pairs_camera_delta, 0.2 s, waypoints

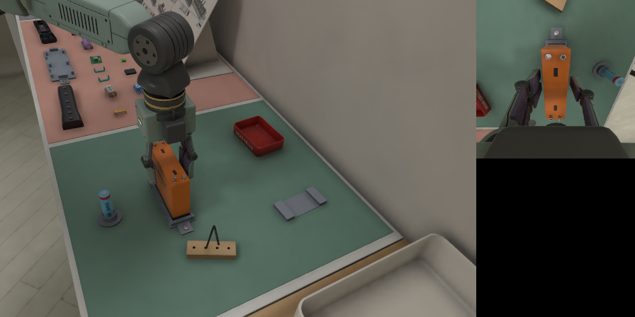R -127 20 668, -8 74 67, -88 26 -40, 53. Base. Camera 551, 9 -74 -66

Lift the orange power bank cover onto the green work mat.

position x=+0 y=+0 z=+0 grip=-46 | base forward=+0 left=+0 turn_left=+0.0
